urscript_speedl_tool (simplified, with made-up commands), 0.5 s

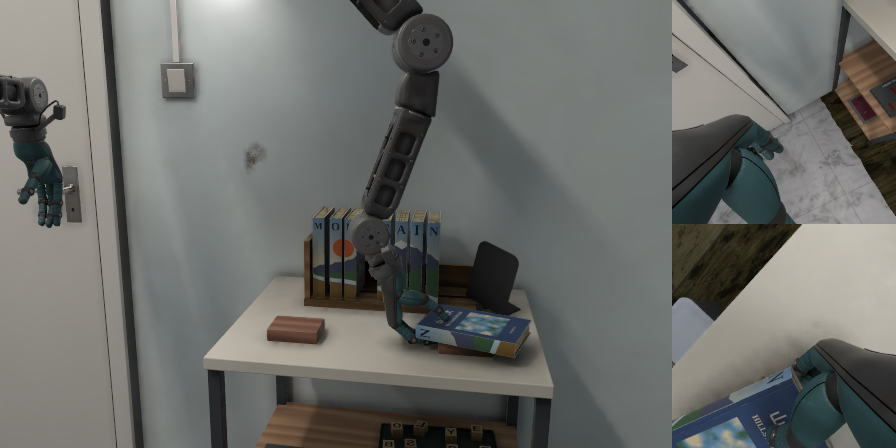R 192 467 1147, 91 42 -2, -42 91 1, 30, tips 15 26 124, 21 72 125, 4 69 125, -13 69 122. L -584 261 1242, -1 83 -56, -9 -56 -83, 96, tips 15 12 123, 21 -106 124, 4 -106 125, -13 -107 122. Base. Camera 507, 0 23 97, 100 0 0

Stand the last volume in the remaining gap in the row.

right: speedl(in_tool([-0.001, -0.020, -0.010, 0.11, 0.00, 0.00]), a=5)
right: rq_move(235)
right: set_thumb([0.007, 0.055, -0.023])
right: set_index([-0.002, -0.033, -0.010])
right: set_middle([0.001, -0.024, -0.007])
right: set_ring([0.002, -0.008, -0.002])
left: speedl(in_tool([0.000, 0.000, 0.000, 0.00, 0.00, 0.00]), a=5)
left: rq_move(0)
left: set_thumb([0.000, 0.000, 0.000])
left: set_index([0.000, 0.000, 0.000])
left: set_middle([0.000, 0.000, 0.000])
left: set_ring([0.000, 0.000, 0.000])
set_base([0.000, 0.000, 0.000])
